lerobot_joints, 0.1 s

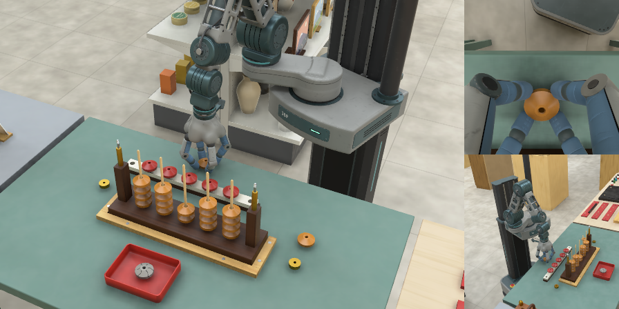R joints 61 -71 22 136 0 22 -54, 411 -94 18, 0 0 -100, 43 90 0, 36, tips 0 -28 157, 28 0 158, 0 27 158, -27 0 158. Torso joints 591. Base. Camera 1262 828 1044, -56 -54 -62, -70 71 1
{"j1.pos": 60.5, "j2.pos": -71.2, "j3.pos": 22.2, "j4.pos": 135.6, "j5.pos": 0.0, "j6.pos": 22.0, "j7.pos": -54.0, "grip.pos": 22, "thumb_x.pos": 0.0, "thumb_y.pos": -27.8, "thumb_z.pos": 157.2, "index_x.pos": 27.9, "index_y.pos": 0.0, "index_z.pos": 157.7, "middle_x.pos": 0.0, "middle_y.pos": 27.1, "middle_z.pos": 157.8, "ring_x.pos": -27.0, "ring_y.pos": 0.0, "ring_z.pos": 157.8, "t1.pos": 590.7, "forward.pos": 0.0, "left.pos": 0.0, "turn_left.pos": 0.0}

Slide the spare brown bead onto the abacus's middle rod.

{"j1.pos": 60.4, "j2.pos": -71.1, "j3.pos": 17.9, "j4.pos": 135.9, "j5.pos": 0.0, "j6.pos": 26.1, "j7.pos": -53.9, "grip.pos": 13, "thumb_x.pos": 0.0, "thumb_y.pos": -20.7, "thumb_z.pos": 153.9, "index_x.pos": 14.7, "index_y.pos": 0.0, "index_z.pos": 152.1, "middle_x.pos": 0.0, "middle_y.pos": 13.8, "middle_z.pos": 152.1, "ring_x.pos": -13.7, "ring_y.pos": 0.0, "ring_z.pos": 152.2, "t1.pos": 590.7, "forward.pos": 0.0, "left.pos": 0.0, "turn_left.pos": 0.0}
